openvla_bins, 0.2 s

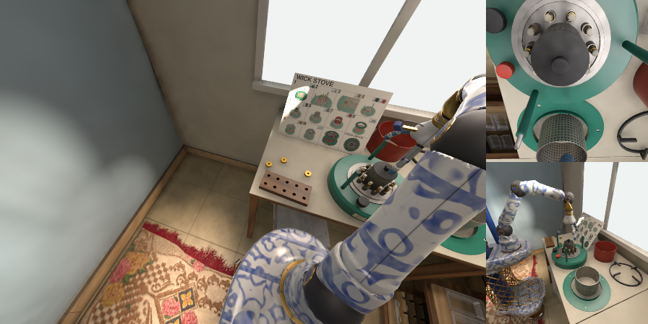R 541 -16 613, 1 57 82, 76 -54 36, 142, tips 0 -90 142, 78 45 142, -78 45 142. Base. Camera 1520, 0 -58 -81

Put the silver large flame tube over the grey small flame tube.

125 126 129 128 129 128 255 128 128 128 128 128 128 128 128 128 136 103 128
